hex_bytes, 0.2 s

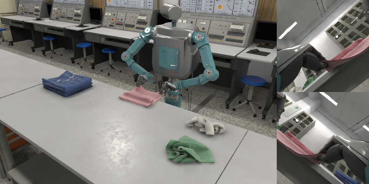R -3 767 1764, -40 47 -79, -22 -88 -41, 0, tips 15 38 125, 22 49 125, 6 50 125. L 170 768 1629, -60 47 -64, 33 88 34, 0, tips 16 -39 125, 21 -50 125, 6 -48 125. Base. Camera 1598, 0 42 91, 100 0 0

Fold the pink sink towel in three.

7FD85B7E68508007FFFFF8008008008008008008008008007FA7A97E17AE8017FEFED800800800800800800800800800800800800
